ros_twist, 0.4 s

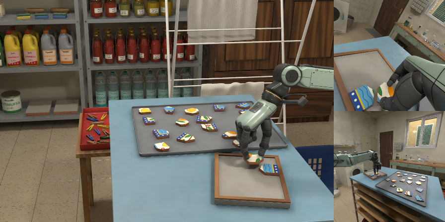R 678 102 68, -2 8 -100, 95 31 1, 20, tips 20 29 149, 20 81 151, 8 54 76, -14 52 68. Base. Camera 1057 1369 758, -8 -92 -39, -100 8 1

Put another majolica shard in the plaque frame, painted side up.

twist: {linear: {x: 0.001, y: 0.004, z: -0.005}, angular: {x: 0.01, y: 0.01, z: 0.01}}
gripper: {position: 0.004}
thumb: {thumb_x: 0.000, thumb_y: 0.000, thumb_z: 0.000}
index: {index_x: 0.000, index_y: 0.000, index_z: 0.000}
middle: {middle_x: 0.000, middle_y: 0.000, middle_z: 0.000}
ring: {ring_x: 0.000, ring_y: 0.000, ring_z: 0.000}
cmd_vel: {linear: {x: 0.000, y: 0.000}, angular: {z: 0.000}}
